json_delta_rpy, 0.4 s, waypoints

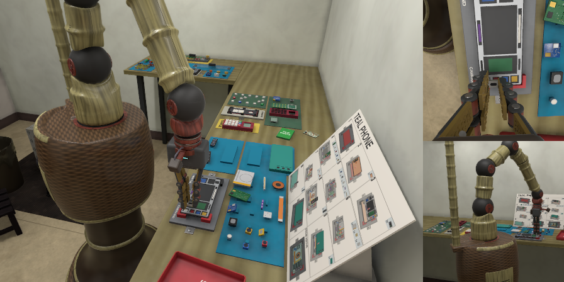R 166 -465 57, 1 0 -100, 74 -68 1, 14. Camera -65 -991 577, 42 75 -51, 88 -48 2

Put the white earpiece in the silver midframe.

{"arm": {"position": {"x": -11.1, "y": 5.4, "z": -10.8}, "rotation": {"roll": 0.1, "pitch": 0.5, "yaw": 0.3}, "grip": 0.08}}
